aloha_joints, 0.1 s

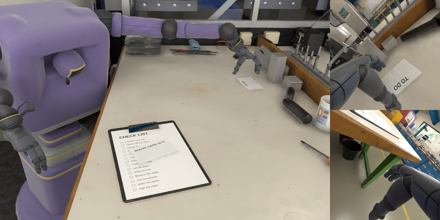R joints 56 70 -62 137 -145 74 -111, 453 -274 799, -1 0 -100, 100 0 -1, 83, tips 17 -11 104, 26 92 107, 7 92 107. L joints 90 55 -64 55 46 -73 51, 663 611 902, 2 1 -100, -63 -78 -2, 83, tips 17 12 104, 26 -92 107, 7 -92 107. Torso joints 224. Camera 1205 -492 1361, -59 64 -49, 72 69 1
[1.564, 0.968, -1.124, 0.963, 0.811, -1.267, 0.888, 1.00, 0.017, 0.012, 0.104, 0.026, -0.092, 0.107, 0.007, -0.092, 0.107, 0.976, 1.226, -1.089, 2.397, -2.538, 1.292, -1.943, 1.00, 0.017, -0.011, 0.104, 0.026, 0.092, 0.107, 0.007, 0.092, 0.107, 0.224]

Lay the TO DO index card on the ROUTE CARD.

[1.552, 0.960, -1.122, 0.923, 0.807, -1.243, 0.884, 1.00, 0.017, 0.012, 0.104, 0.026, -0.092, 0.106, 0.007, -0.092, 0.106, 0.976, 1.226, -1.089, 2.397, -2.539, 1.291, -1.942, 1.00, 0.017, -0.011, 0.104, 0.026, 0.092, 0.107, 0.007, 0.092, 0.107, 0.224]
